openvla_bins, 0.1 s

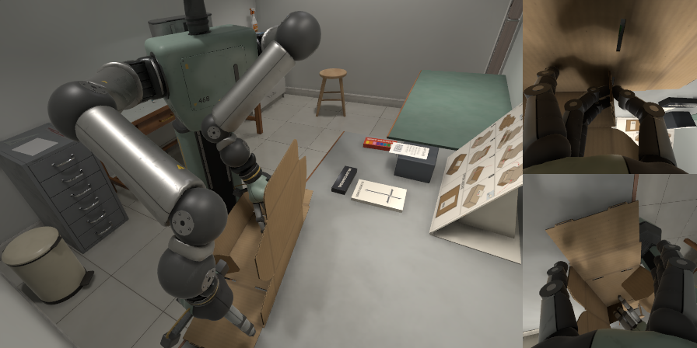R -87 274 571, 6 62 78, -86 -36 36, 126, tips 0 -75 145, 23 74 146, 0 75 147, -23 74 147. L 60 116 821, 55 74 39, 36 -64 68, 0, tips 0 10 142, 23 -78 145, 0 -5 144, -23 0 145. Base. Camera 1388, -9 -81 -58

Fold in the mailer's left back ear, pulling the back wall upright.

136 135 129 128 128 128 255 128 128 128 128 128 128 128 128 128 128 128 128 128 128 128 128 128 128 0 128 128 128 128 128 128 128 128 128 128 128 128 128 128 128
